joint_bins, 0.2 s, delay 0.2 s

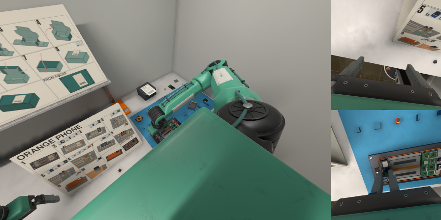R joints 65 55 -104 131 55 -75 85, 354 -215 42, 0 0 -100, -4 -100 0, 15. L joints 21 71 -35 137 69 -94 56, 365 333 154, 0 0 -100, 2 -100 0, 110. Torso joints 708. Base. Head -42 53. Camera 109 -49 688, 44 -40 -80, -67 -75 0

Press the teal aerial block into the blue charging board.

125 126 127 125 126 130 129 0 128 128 128 128 128 128 128 255 128 128 128 128 128 128
